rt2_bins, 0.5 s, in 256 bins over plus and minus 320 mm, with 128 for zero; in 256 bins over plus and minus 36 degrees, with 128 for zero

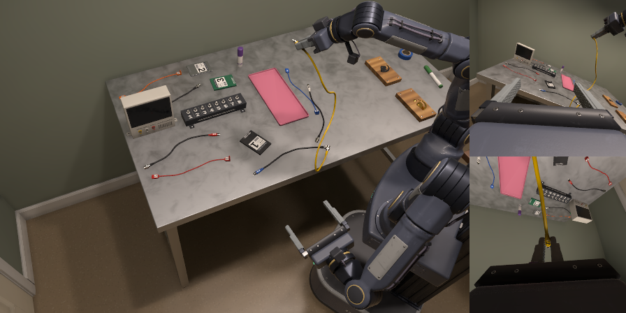R 567 39 439, 73 -2 -68, 3 100 0, 11. L 291 424 248, 89 -45 -7, -42 -86 30, 110. Base. Camera 197 933 1165, 32 -49 -81, -82 -58 3

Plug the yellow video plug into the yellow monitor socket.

0 128 128 128 128 128 128 254 128 128 128 128 128 128 0 128 128 128
